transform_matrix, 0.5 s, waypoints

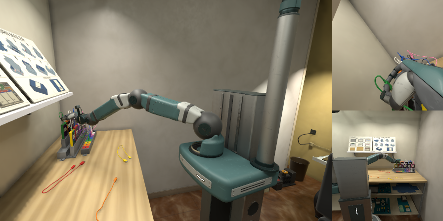R 671 -649 232, 96 -20 -17, -20 -98 3, 0, tips 18 36 106, 18 57 109, 6 45 63. Base. Camera 467 509 501, -39 -90 -20, -92 40 3
matrix: 0.175 -0.197 0.965 0.671 -0.001 -0.980 -0.200 -0.649 0.985 0.034 -0.171 0.232; gripper: 0.000; thumb: 0.018 0.036 0.106; index: 0.018 0.057 0.109; middle: 0.006 0.045 0.063
base: 0.000 0.000 0.000

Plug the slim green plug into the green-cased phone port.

matrix: 0.174 -0.241 0.955 0.639 -0.008 -0.970 -0.243 -0.675 0.985 0.035 -0.171 0.232; thumb: 0.018 0.042 0.103; index: 0.019 0.050 0.105; middle: 0.006 0.044 0.063
base: 0.006 0.000 0.068
